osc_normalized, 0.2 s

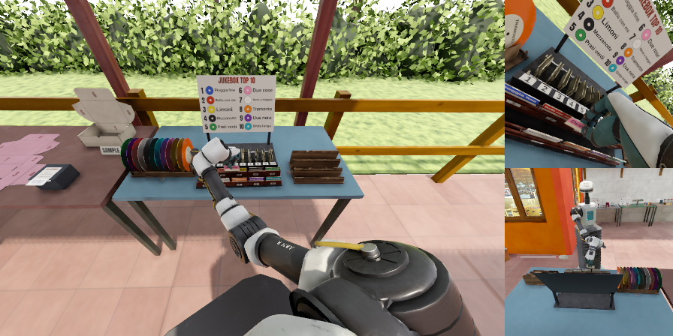R 618 -269 123, -2 -15 -99, 77 -63 8, 0, tips 15 40 124, 24 51 126, 6 53 125, -10 43 56, -22 42 50. Base. Head -32 43. Camera 78 -47 680, 60 -38 -70, -52 -85 2

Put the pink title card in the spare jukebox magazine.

[0.000, 0.000, 0.000, 0.000, 0.000, 0.000, 1.00, 0.000, 0.000, 0.000, 0.000, 0.000, 0.000, 0.000, 0.000, 0.000, 0.000, 0.000, 0.000, 0.000, 0.000, 0.000, 0.007, 0.000, 0.154, 0.000, 0.000]
